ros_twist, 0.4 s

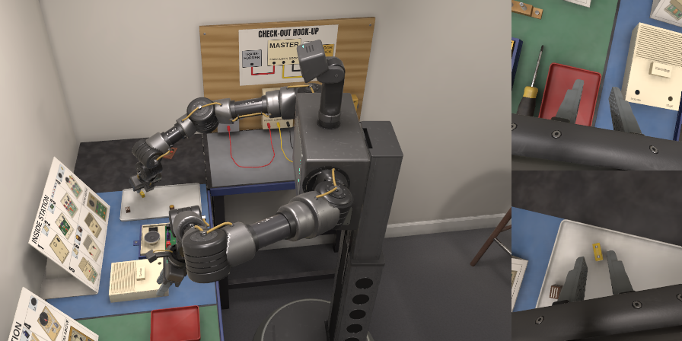R 703 -268 60, 30 -44 -85, -83 -56 0, 28. L 546 283 154, 47 6 -88, 13 -99 0, 36. Base. Camera 276 1252 1382, -1 -78 -63, -100 1 0

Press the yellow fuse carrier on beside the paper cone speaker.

right_twist: {linear: {x: 0.022, y: -0.034, z: -0.064}, angular: {x: 0.00, y: 0.00, z: 0.02}}
right_gripper: {position: 0.028}
left_twist: {linear: {x: 0.000, y: 0.000, z: 0.000}, angular: {x: 0.00, y: 0.00, z: 0.00}}
left_gripper: {position: 0.036}
cmd_vel: {linear: {x: 0.000, y: 0.000}, angular: {z: 0.000}}
